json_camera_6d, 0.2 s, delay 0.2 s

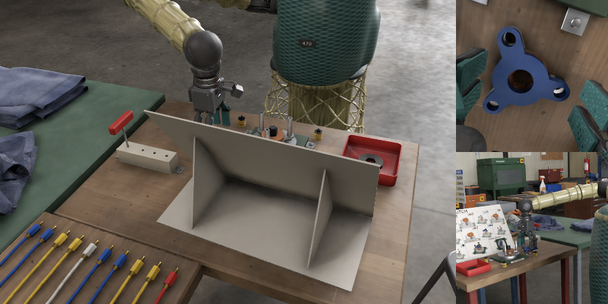R -39 -51 1063, 7 78 62, -40 59 -70, 93. Camera 658, -7 -78 -62
{"arm": {"position": [-0.039, -0.051, 1.063], "rotation": [0.914, 0.197, -0.354, -0.399, 0.590, -0.702], "gripper": 0.093}}

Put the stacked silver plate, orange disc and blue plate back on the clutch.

{"arm": {"position": [-0.038, -0.029, 1.080], "rotation": [0.911, 0.202, -0.360, -0.407, 0.587, -0.700], "gripper": 0.093}}
